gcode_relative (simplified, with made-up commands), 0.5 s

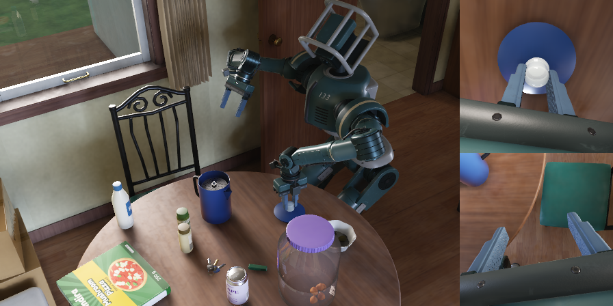R 424 -128 245, 50 19 -84, 36 -93 1, 80. L 347 261 46, 0 2 -100, -100 -9 0, 28. Base. Camera 956 1509 1317, -24 -76 -60, -94 34 -5

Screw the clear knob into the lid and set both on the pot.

T2 G91 G1 X0.3 Y0.0 Z0.2 A-1.1 B-0.1 C-58.7 S0.0
